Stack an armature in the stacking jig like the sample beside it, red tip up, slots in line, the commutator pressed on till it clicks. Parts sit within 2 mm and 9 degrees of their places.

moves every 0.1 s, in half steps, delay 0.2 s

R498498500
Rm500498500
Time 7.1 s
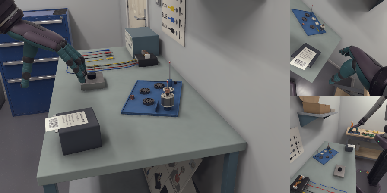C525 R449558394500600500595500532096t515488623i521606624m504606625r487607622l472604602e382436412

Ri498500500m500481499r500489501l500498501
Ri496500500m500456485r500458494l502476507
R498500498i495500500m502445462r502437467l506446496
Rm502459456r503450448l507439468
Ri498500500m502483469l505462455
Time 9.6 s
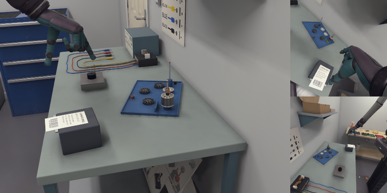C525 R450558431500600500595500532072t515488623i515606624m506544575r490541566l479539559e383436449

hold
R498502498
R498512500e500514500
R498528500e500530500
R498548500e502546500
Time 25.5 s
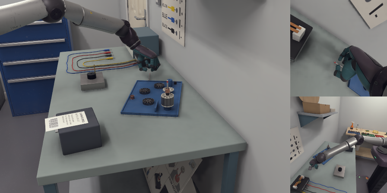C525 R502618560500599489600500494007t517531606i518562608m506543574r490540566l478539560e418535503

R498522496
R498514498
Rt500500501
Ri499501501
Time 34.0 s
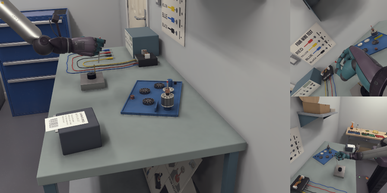C525 R451575543550518585587496450000t518537606i519552608m507545564r490542558l478541552e341509530

R452536480519504492500e469556515
R467544485
R483544491
R494538495
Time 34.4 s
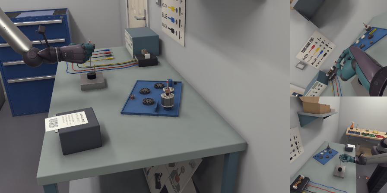C525 R442578540553502585585500447000t518537606i519552608m507545564r490542558l478541552e334517533

R498526496
hold
hold
hold
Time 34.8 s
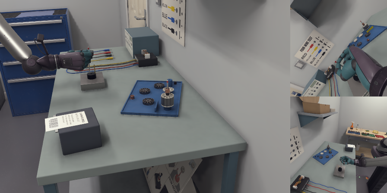C525 R440584539553500585585500447000t518537606i519552608m507545564r490542558l478541552e334524535

R500500498502500500500
R500500498502500498500
R500502500503500494500
R500502500505500492500
R500504500505500490500
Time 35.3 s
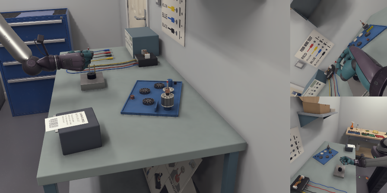C525 R440585539553500585585500447000t518537606i519552608m507545564r490542558l478541552e334525535

R500504498505500490500
R500504498505500492500
R500502498503500494500
hold
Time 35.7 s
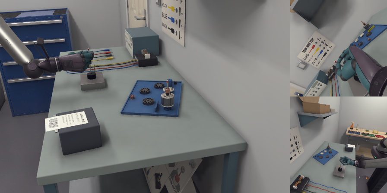C525 R440585540553495585585497447000t518537606i519552608m507545564r490542558l478541552e335529536

hold
hold
hold
R498500498
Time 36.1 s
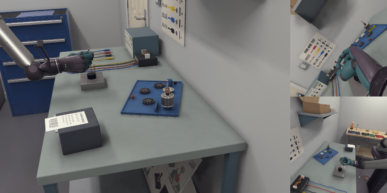C525 R441586540553492584584495447000t518537606i519552608m507545564r490542558l478541552e335531536

R498502498
hold
R500502498
R500502496e494510501
R500504496
hold
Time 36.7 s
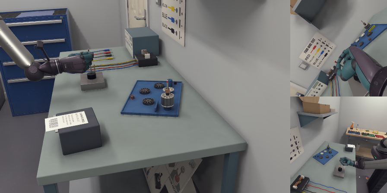C525 R440586540553493584584495447000t518537606i519552608m507545564r490542558l478541552e335531536

R500504498
R500504498
R500506498
R498506498
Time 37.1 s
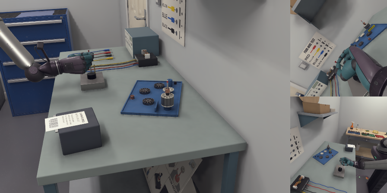C525 R440587540553492584584495447000t518537606i519552608m507545564r490542558l478541552e334533537

R498508498
R498510498
R500512496
R500512496
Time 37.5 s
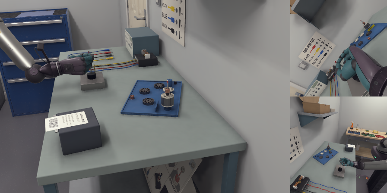C525 R440588540553492584584495447000t518537606i519552608m507545564r490542558l478541552e335534537

R500510496
R500508498
hold
hold
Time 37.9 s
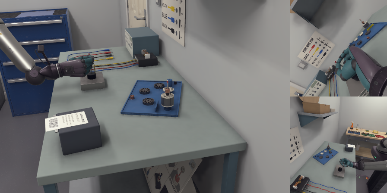C525 R440590540553493584584495447000t518537606i519552608m507545564r490542558l478541552e335536537

hold
Rt500502499
Rt500501500i500499499
Rt500499500i500501500
Rt500497500i500503500
R498500498t500494500i499505500
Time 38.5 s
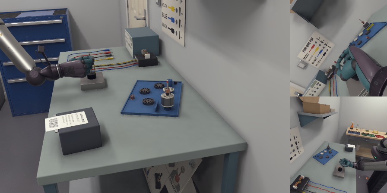C525 R441591540553493584584495447000t518537607i519552608m507545564r490542558l478541552e335536537

Rt500493501i499510500m500501503r500498503l500499502
Rt500496500m500499507r500498504l501497503
Rm500498508r501498504l500499503
Rm500499506r501498503l500500502
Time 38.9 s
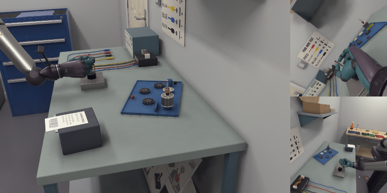C525 R440591540553493584584495447005t518532607i518558608m507545565r490542558l478541552e335536537

R497494490r500500502l500500502
R490488481m500500502r500500502
R485476463r500500502l500500502
R481464445r500500502
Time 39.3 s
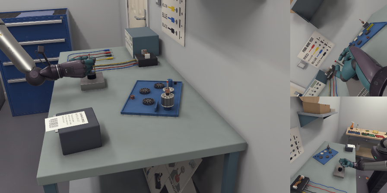C525 R440591540553493584584495447008t518530607i518563608m507544573r490539563l478540556e335536537

R490456433494498502500l501500502e494480497
R510454429482494505500r500501501l501499502e510480499
R534460431471492510500r500501501l501500501e534480501
R553468437463490515500l500500501e558476501
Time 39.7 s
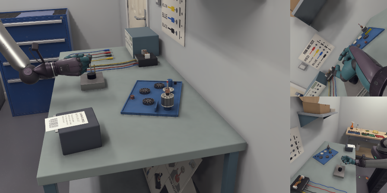C525 R438585531553494585585495447008t518530607i518563608m507543574r490540565l479539558e334533537

R568478444459490517500e572474502
R574484454456488520500e578470499
R581492463456488520500e580472497
R584496473455488518500
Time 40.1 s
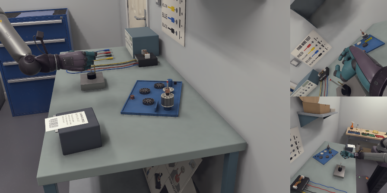C525 R446582522547515587588492453008t518530607i518563608m507543574r490540566l479539560e342530537

R587502481455488518500
R587504487455488518500e573470486
R588506491453488518500e567472484
R586506493453488518500e563476483
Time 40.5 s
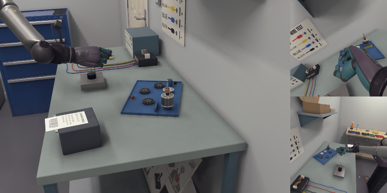C525 R460582518538541583592491462008t518530607i518563608m507543574r490540566l479539560e355526536

R586506493455488518500e563478481
R588506493455488518500e561480481
R588508493455488518500e566484476
R588506495455488518500e564488477
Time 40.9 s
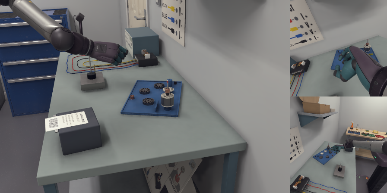C525 R474585517527564572595492471008t518530607i518563608m507543574r490540566l479539560e366521533

R586506495455488518500e564496477
R584506495455488518500e562504477
R576506494461490515500
R560504493469492511500
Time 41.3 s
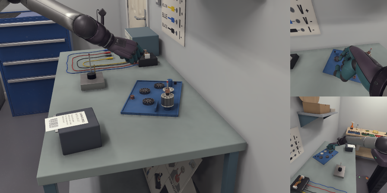C525 R486587516517580558598495478008t518530607i518563608m507543574r490540566l479539560e377519529

R540502495478496506500
R520500496488498503500
hold
hold
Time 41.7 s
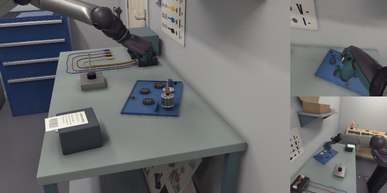C525 R497588515507591542599499484008t518530607i518563608m507543574r490540566l479539560e385521526

hold
R500500498500500500500
hold
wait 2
Rt500497504i499505506
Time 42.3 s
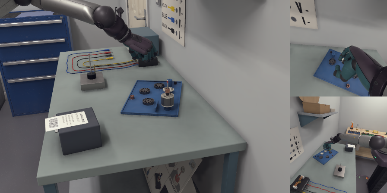C525 R498588515507591540599499484008t518530607i518563608m507543574r490540566l479539560e386521526

Rt500486513i497517515
Rt500474517i497532516
Rt499465512i499535508
Rt498471504
Rt497484499
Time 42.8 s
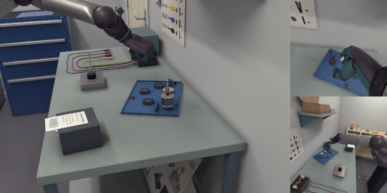C525 R498588515507591540599499484031t518517619i515582623m507543574r490540566l479539560e386521526

Rt498494498
Ri500501500
hold
hold
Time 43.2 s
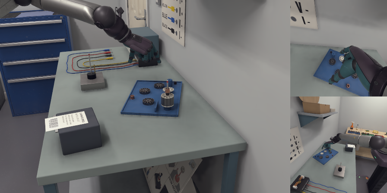C525 R498588515507591540599499484070t515489623i516605624m507543574r490540566l479539560e386521526

R511500491t500504501i500498501
R527504484t500518502i500489502
R554512471i500489502
R573524462t500514500i500486500
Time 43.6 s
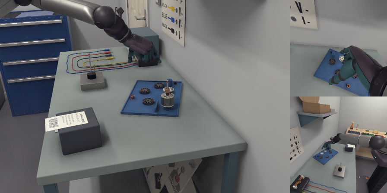C525 R498588515507591540599499484071t515489623i515605624m507543574r490540566l479539560e386521526

R585542457t500511500i500489500
R581560457t500506500i500490500e581558457
R563574467t500505500i500499500
R542580476t500508500i500496500m500500498r500500498l500500498
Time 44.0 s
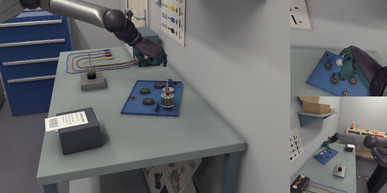C525 R506591511507591540599500484045t515507624i516590626m507543574r490540566l479539560e397525521

R523570486t500502500i500496500m499500500r499500500l501500500
R509554491
R503532494t500500499i500499500m500500501r500500501l500500501
Rt500506499i500495499m500500498r500500498l500500499
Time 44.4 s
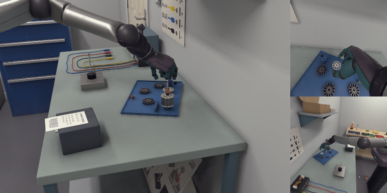C525 R517604506506591540599500485032t515516625i516582626m506543573r490540565l479539559e406534516

R498504498t500501500i500497500m501500500r501500500l500500499
Rt500498501i499500500m500500501l501500500
Rr500500501l500500501
Rt500498500
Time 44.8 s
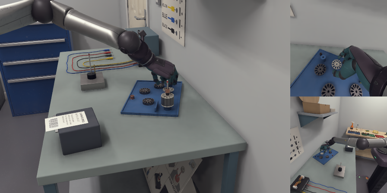C525 R518608505507591540599500484028t515518624i516578625m506543573r490540565l479539559e407536515

R504504498
R512514495
R516526495
R514532495e515528489
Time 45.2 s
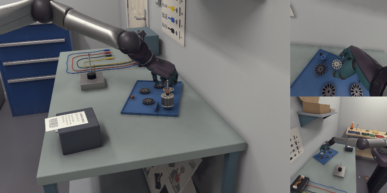C525 R518609506507591540599499484032t515514624i515580625m506543574r490540566l478539560e407536515

R508532495e509528493
R502532496e508528495
R500526498
hold
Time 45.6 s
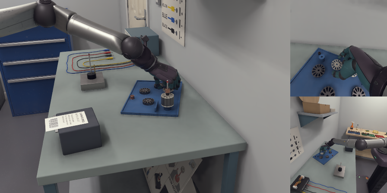C525 R520613505507591540599500484032t515514624i515580625m506543574r490540566l478539560e409540513

hold
R498504498
hold
hold
R498498498
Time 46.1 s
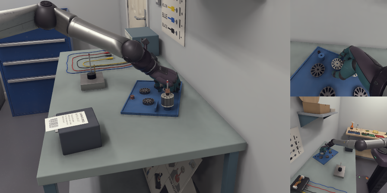C525 R520616505507591540599500484033t515514624i515580625m506543574r490540566l478539560e410542513

R498494498
R498492498
hold
R498494498
hold
Rt500505500i501495500
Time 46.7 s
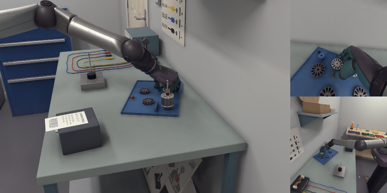C525 R520615505507591540599500484033t515514624i515580625m506543574r490540566l478539560e410541513

Ri500495500
Rt500505500i500495500
Rt500504500i500495500
Rt500504500i500494500
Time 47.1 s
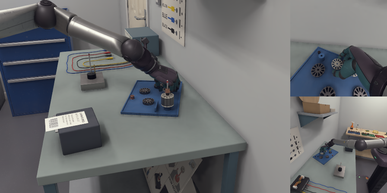C525 R520615505507591540599500484027t515518624i515576626m506543574r490540566l478539560e410541513

Rt500501500i500497500m500500499l501500499
Ri500498499m500500498r500500498
Rm500500498l500500498
Rt500502499m500500498r500500498
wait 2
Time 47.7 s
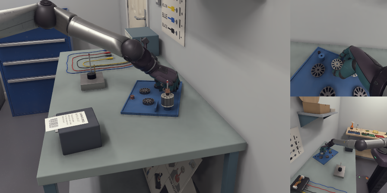C525 R520615505507591540599499484026t515518625i515574625m506543573r490540565l479539558e410541513

hold
hold
Re509476489
Re514450479
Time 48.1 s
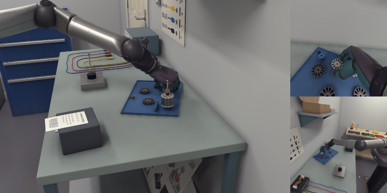C525 R520615505507591540599499484026t515518624i515574625m506543572r490540564l478539558e410541513

Re521428466
Re525426458
Re526424450
Re526430446
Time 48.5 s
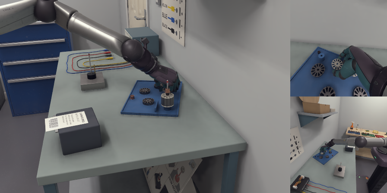C525 R520615505507591540599500484026t515518624i515574625m506543572r490540564l478539558e411535511

Re527436442
R498498498e527442438
Re527448434
Re524454432
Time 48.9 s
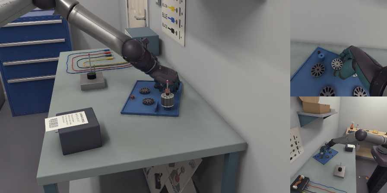C525 R520615505507591540599499484025t515518624i515574625m506543572r490540564l478539558e415523502

R498488498e516462447
R498476498e503470470
R498454498e489468491
R494434501e478464506
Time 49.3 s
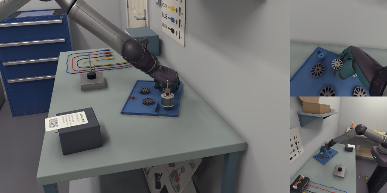C525 R520615505507591540599499484025t515518624i515574625m506543572r490540564l478539558e419515492

R486410503500502500500e465448515
R474394504
R455390510500504500500
R431396516500504500500
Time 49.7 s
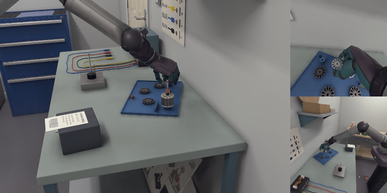C525 R519604505507591540599499484025t515518624i515574625m506543572r490540564l478539558e416509491

R408414524500506500500
R388432529500506500500
R374456533500506502500
R366474535500506502500
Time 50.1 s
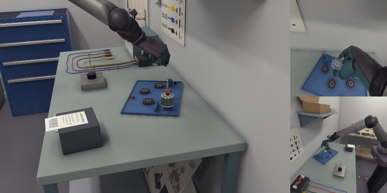C525 R511589508509591540598499481025t515518624i515574625m506543572r490540564l478539558e405495495

R363488536500506502500
R363494536500506502500
R361496538500506500500
R361498536498506500500e402460504
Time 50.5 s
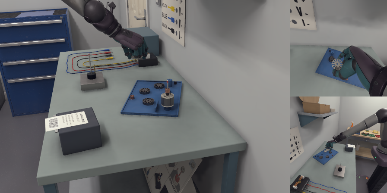C525 R488583515510591540597499477025t515518624i515574625m506543572r490540564l478539558e389482496

R359498536498506500500e386476526
R360500534498506502500e378484532
R364498533500506502500e378490526
R370498533500506502500e385490514
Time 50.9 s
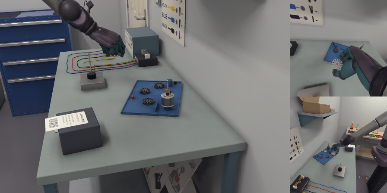C525 R469582520512591539597499474025t515518624i515574625m506543572r490540564l478539558e373475497

R384498528500506500500e400490500
R400498524e417490493
R423498518
R443498513
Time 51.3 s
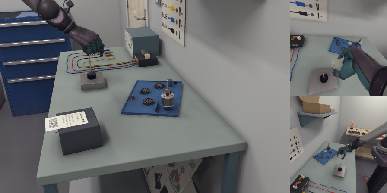C525 R445582527513591539596499471025t515518624i515574625m506543572r490540564l478539558e353473500

R464498507
hold
hold
hold
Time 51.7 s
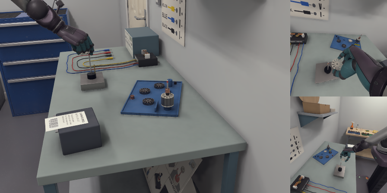C525 R436582529513591538595499470025t515518624i515574625m506543572r490540564l478539558e345472499

hold
R501500508
R504500518
R509502531
R511504539
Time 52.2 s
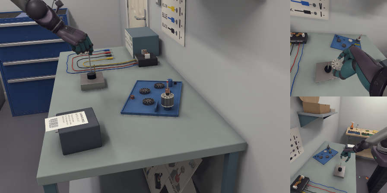C525 R436582530513591538595499470025t515518624i515574625m506543572r490540564l478539558e344472498

R513504537
R510504529
R505504516
R502504506
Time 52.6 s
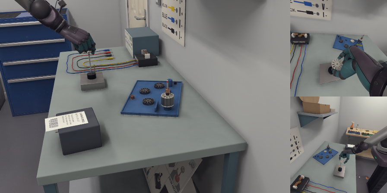C525 R438583536513591538595499470025t515518624i515574625m506543572r490540564l478539558e348472499

R500506500
R500506498
R498508498
R498512498
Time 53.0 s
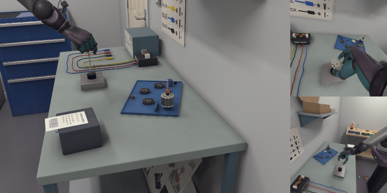C525 R439583538513592538595499470025t515518624i515574625m506543572r490540564l478539558e349473500

R498518496
R500524496
R500534496
R498542498
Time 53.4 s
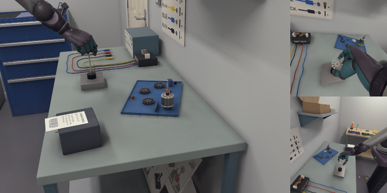C525 R439586538513591538595499470025t515518624i515574625m506543572r490540564l478539558e348475503

R498550498
R498552498
R500552498
R500552498
